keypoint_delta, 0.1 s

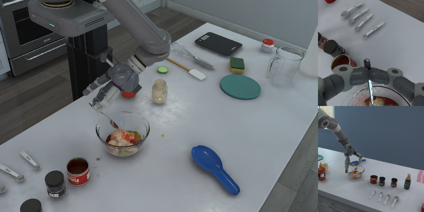R -161 661 794, -67 64 -37, -18 34 92, 0, tips 0 -13 157, 30 100 173, 0 6 160, -30 105 172. Camera 831, 4 63 78, 100 -7 0

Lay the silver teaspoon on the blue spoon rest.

R500500500501498496499501504t500503498i500499501m500496498r500506496
